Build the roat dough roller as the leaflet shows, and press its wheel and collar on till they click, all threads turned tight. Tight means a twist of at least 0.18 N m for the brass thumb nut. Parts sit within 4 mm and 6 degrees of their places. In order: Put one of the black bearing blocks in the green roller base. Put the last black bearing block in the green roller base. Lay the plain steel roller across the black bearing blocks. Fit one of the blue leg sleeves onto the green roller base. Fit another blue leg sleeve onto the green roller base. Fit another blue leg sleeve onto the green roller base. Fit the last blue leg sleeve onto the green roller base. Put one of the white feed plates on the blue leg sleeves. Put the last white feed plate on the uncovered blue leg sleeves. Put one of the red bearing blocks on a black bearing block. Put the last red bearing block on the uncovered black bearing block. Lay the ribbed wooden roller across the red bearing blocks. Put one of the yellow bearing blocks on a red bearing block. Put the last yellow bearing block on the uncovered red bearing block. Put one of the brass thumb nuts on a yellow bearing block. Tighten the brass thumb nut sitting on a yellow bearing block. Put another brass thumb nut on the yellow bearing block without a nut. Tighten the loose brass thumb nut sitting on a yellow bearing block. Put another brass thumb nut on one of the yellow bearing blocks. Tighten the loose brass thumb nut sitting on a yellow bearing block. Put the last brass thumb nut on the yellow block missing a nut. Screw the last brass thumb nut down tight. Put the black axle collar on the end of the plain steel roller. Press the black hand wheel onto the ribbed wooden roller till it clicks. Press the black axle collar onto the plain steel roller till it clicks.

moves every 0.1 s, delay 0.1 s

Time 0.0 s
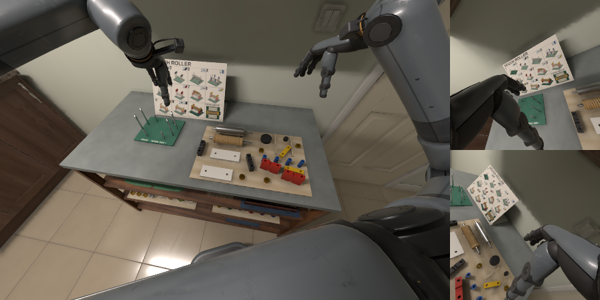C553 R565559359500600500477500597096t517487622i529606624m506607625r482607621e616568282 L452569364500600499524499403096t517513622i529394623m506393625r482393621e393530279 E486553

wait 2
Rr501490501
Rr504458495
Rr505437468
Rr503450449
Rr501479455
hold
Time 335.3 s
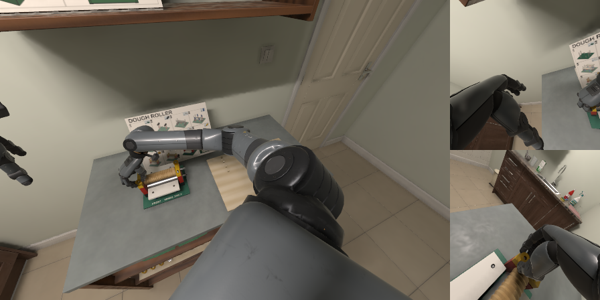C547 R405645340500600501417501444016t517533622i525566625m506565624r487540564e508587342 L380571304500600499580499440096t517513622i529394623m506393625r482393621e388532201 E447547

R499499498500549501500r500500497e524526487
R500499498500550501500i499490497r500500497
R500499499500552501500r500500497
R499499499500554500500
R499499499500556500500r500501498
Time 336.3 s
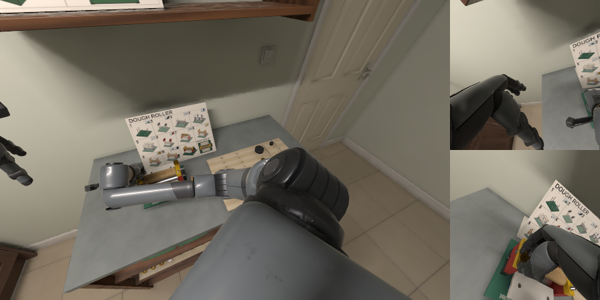C547 R405645340499600499485501599016t517532623i525564624m506564624r487542557e502611317 L380571304500600499580499440096t517513622i529394623m506393625r482393621e388532201 E447547

R500499500500546499500
R501499499501523499500
hold
hold
hold
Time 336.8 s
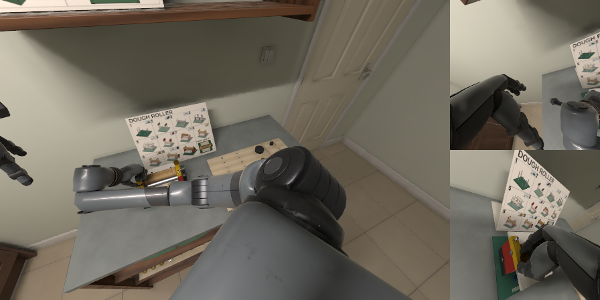C547 R405646339499600500537501593016t517531623i525564624m506563624r487542557e486607307 L380572304500600499580499440096t517513622i529394623m506393625r482393621e388532201 E447547

R501499499500497500500t501510497i500495498m500495498
R501499499500491500500t500501500i500499500m500499500
R501499500500472500500t500499500i500501500m500501500e525507519
R502499500500454500500t499498500i500501500m500501500
R502500500500445500500t499498500i500502500m500502500
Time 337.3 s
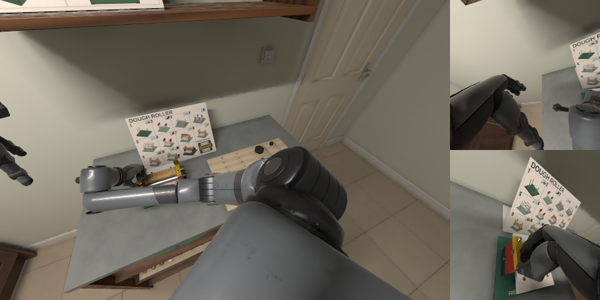C547 R405645340500600500509501600019t517530623i525566625m506565624r487542557e491609311 L380572304500600500580499440096t517513622i529394623m506393625r482393621e388532201 E447547

R501500500500444500500t500498500i500502500m500503500e548500533
R501500499500444500500t500498500i500502500m500503500
R501500499500443500500t500498500r500500501
R501500500500443501500t500498500i500501500r500499503e532478533
R501499501500443501500t500498500m500501500r500499505
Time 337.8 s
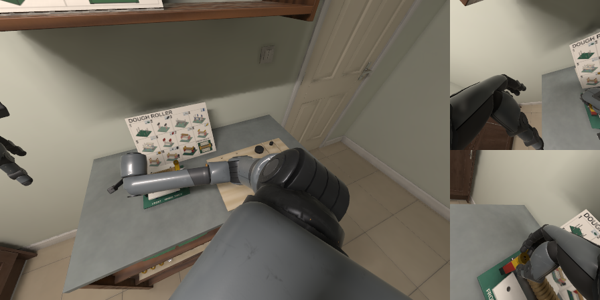C547 R405645340500600500418500558025t517526623i525568625m506568624r487542558e514607327 L380571304500600499580499440096t517513622i529394623m506393625r482393621e388532201 E447547

R501499501499445501500i500501500r500499505
R500499501499448500500m500501500r500499505
R500499502499450500500t500499500r500499504
R499498502499451501500
R499498501499449501500r500500502
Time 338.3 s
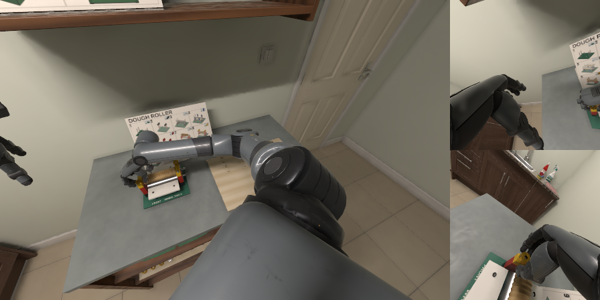C547 R406645340501600501407501463028t517525623i526569625m506569625r487540565e517591342 L380571304500600499580499440096t517513622i529394623m506393625r482393621e388532201 E447547

R499498500500446500500
R498498500500444500500
R498498500499443500500
R498499499499456500500
R499499498499479500500
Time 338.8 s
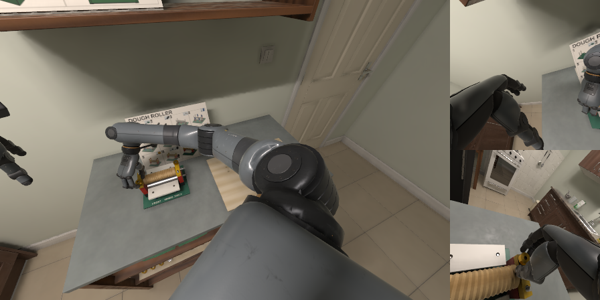C547 R405645340499600500481499402029t517524623i526569625m506570625r487540567e491582337 L380571304500600499580499440096t517513622i529394623m506393625r482393621e388532201 E447547

R501499499500494499500
hold
hold
hold
R499500499500503500500t500504500i500495500m500494500
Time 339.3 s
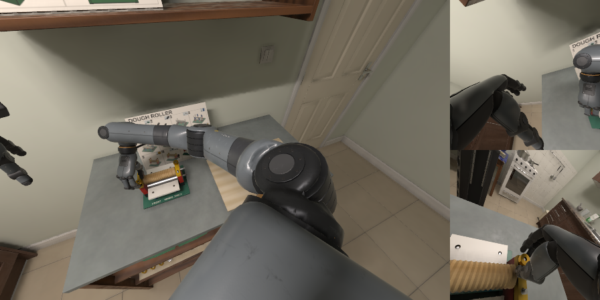C547 R405645340500600499492499400029t517524623i526569625m506570625r487540567e483579333 L380571304500600499580499440096t517513622i529394623m506393625r482393621e388532201 E447547

R499500499500509500500t500510500i499490500m500490500
R501501500500527500500t500504499i500498499m500498499
R502501501500546500500t501511498i500496499m500496498r500500498
R502500500500554501500t502518494i499492497m500494497r500500497
R502499499500554501500t503518494i499490497m500492497r500500497
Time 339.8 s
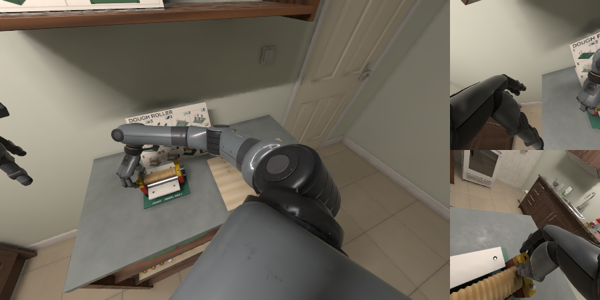C547 R405645340500600500446501416018t516531623i525566624m506564624r487540565e497584339 L380571304500600499580499440096t517513622i529394623m506393625r482393621e388532201 E447547

R501499498499552501500t503517494i499488496m500490496r500500497e545518502
R500499498499550501500t503516495r500500497e535523493
R500499498500549501500i499488497r500500497
R500499498500550501500t504517495m500491497r500500497
R500499498500552501500
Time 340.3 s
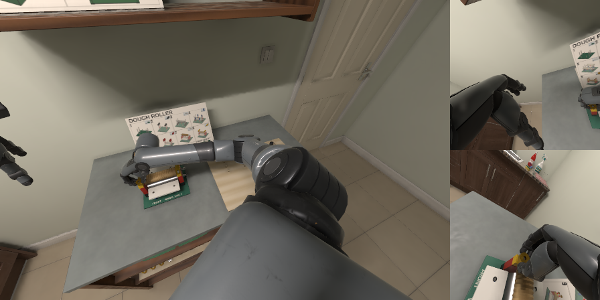C547 R405645340500600500400500497016t516531623i525565624m506564624r487540561e519595339 L380572304500600499580499440096t517513622i529394623m506393625r482393621e388532201 E447547

R499499498500554500500r500501498
R499499498501556500500
R499499499501557500500
R499499499501557500500r500501498
R499499499501557500500
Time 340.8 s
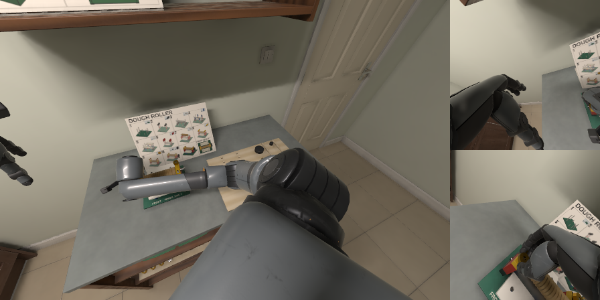C547 R405645340499600499446500584016t517531623i525565625m506563624r487541558e512609324 L380572304500600499580499440096t517513622i529394623m506393625r482393621e388532201 E447547

R499499500500557499500e451496471
R499499500500556499500
R499499500501545499500e458486478
R500499499501524499500
hold
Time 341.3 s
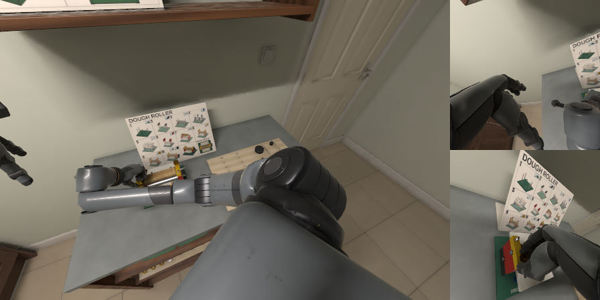C547 R405646340499600500535501594016t516531623i525564625m506562624r487542556e488608309 L380572304500600499580499440096t517513622i529394623m506393625r482393621e388532201 E447547

hold
Rt503517495i499491497m500494498r500501500
Rt502513496i499493497m500496498
hold
Ri499492498
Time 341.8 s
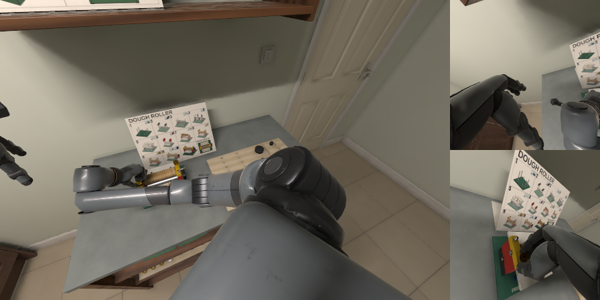C547 R405646339500600500536500593017t517531623i525565624m506563624r486543556e486607308 L380571304500600499580499440096t517513622i529394623m506393625r482393621e388532201 E447547

R501498500
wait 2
R500499499500498500500t501507498i500495499m500497499
R501499499500491500500t500501500i500499500m500499500
R501499500500473500500t500499500i500501500m500501500
R501499500500455500500t500498500i500501500m500502500e541509527
R501499499500446500500t500498500i500502500m500502500
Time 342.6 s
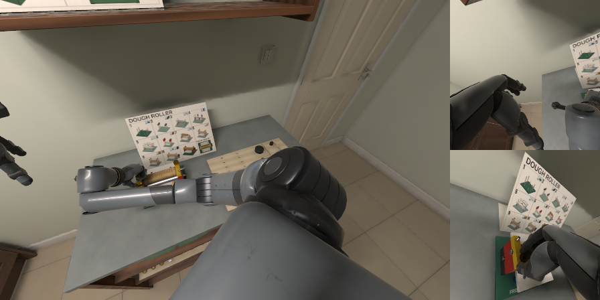C547 R406645340500600500518500598019t517530623i525566625m506564625r486543556e491609311 L380571304500600499580499440096t517513622i529394623m506393625r482393621e388532201 E447547

R502500499500444500500t500498500i500503500m500503500
R502501500500444500500t500497500m500503500e545492533
R501500500500443500500t500497500r500499502
R501500500499443500500m500502500r500499505
R501500501499445501500r500498506
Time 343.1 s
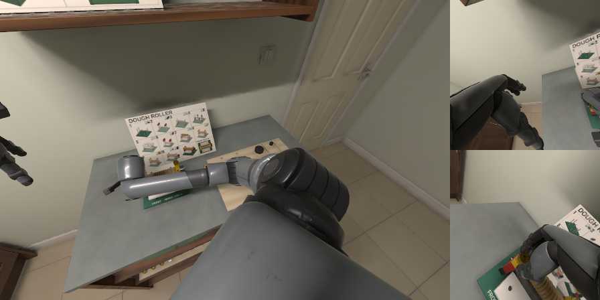C547 R405645340500600501424500565027t517526623i526569625m506568625r486543557e515607328 L380572304500600499580499440096t517513622i529394623m506393625r482393621e388532201 E447547

R500499501499448501500t500499500r500499506
R500499501499450500500r500499505
R499499502499451500500
R499499502499452500500
R499498502499451500500
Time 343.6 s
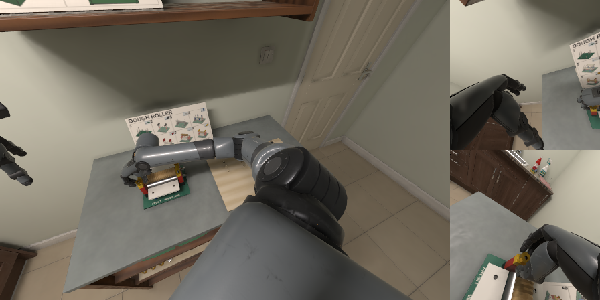C547 R406646340500600501404500472029t517525623i526569625m506570625r487540566e517591342 L380572304500600499580499440096t517513622i529394623m506393625r482393621e388532201 E447547

R499498501499447500500
R498498500499444500500r500500501
R498499499499444499500
R498499498499455499500
R499499498499476499500
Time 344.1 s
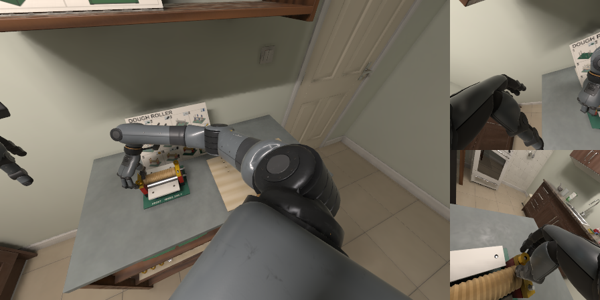C547 R405645340499600500471500404028t517525623i526569625m506570625r487540567e492582338 L380572304500600499580499440096t517513622i529394623m506393625r482393621e388532201 E447547

hold
hold
Rt500499501
hold
Rt500499500
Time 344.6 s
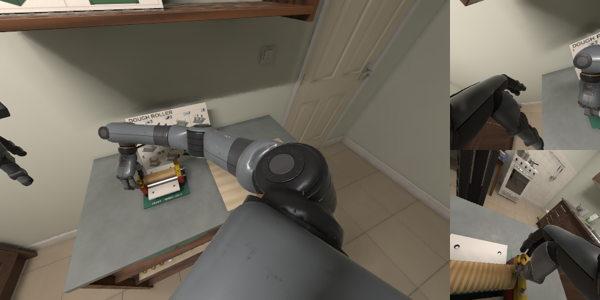C547 R405645339499600499492499400029t517525623i526569625m506570625r487540567e483579333 L380571304500600499580499440096t517513622i529394623m506393625r482393621e388532201 E447547

R499501499
hold
hold
R500501501500503500500t499501500i500496500m500498500
R500501500500509500500t500507500i499493499m500492500
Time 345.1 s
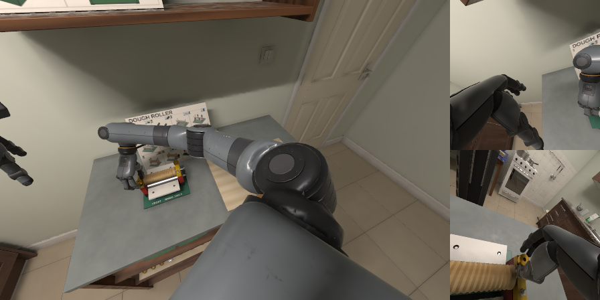C547 R405645339500600499492499400029t517524623i526569625m506570625r487540567e483579333 L380572304500600499580499440096t517513622i529394623m506393625r482393621e388532201 E447547

R501501500500527500500t500510500m500490500
R501501500500546500500t500504500i499494500m500495500
R502500500500553500500i500498499m500499499
R503500499499554501500t502510497i500494498m500496497r500500498
R502500498499552501500t503518494i499491497m500491496r500500497e547518504
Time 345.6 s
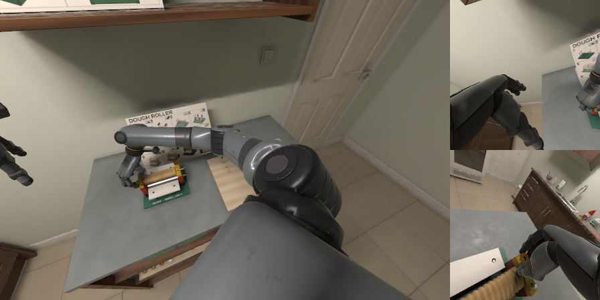C547 R405645340501600501438501422019t516528624i525564625m506563625r487540567e503586341 L380572304500600499580499440096t517513622i529394623m506393625r482393621e388532201 E447547

R500500498500550501500t503519494i499489497m500488495r500500497e535522495
R500500499500550501500m500487495r500500497
R500499499500551501500r500500497
R500499499500552501500r500500497
R500499499500554501500i499490497r500500497
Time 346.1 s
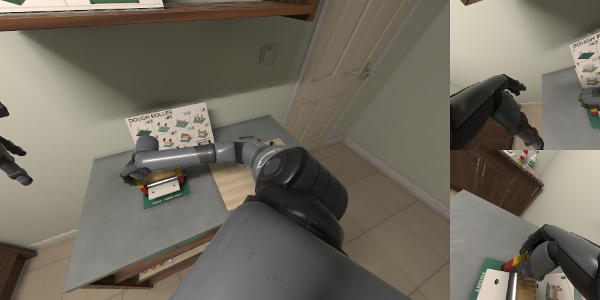C547 R405645340500600500400500507016t517531623i525563624m506564625r487540562e519597338 L380571304500600499580499440096t517513622i529394623m506393625r482393621e388532201 E447547

R500499500500556500500
R500499500501557500500r500501497
R500499500501557500500
R500499500500556499500
R500499500500557499500t502518494r500501499e451496471
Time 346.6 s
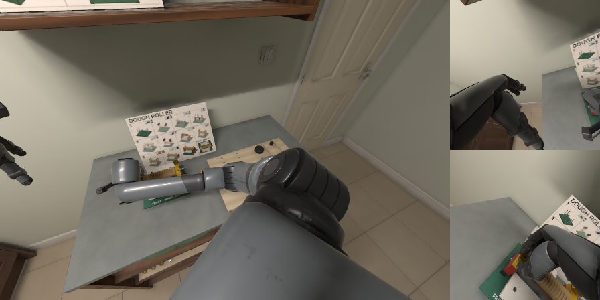C547 R405645340499600499455500589016t517531623i525563625m506564625r487541558e508610321 L380571304500600499580499440096t517513622i529394623m506393625r482393621e388532201 E447547

R500499500501557499500
R501499499501546499500
R501499498500523499500e478491489
R502499498500506499500
R502499498
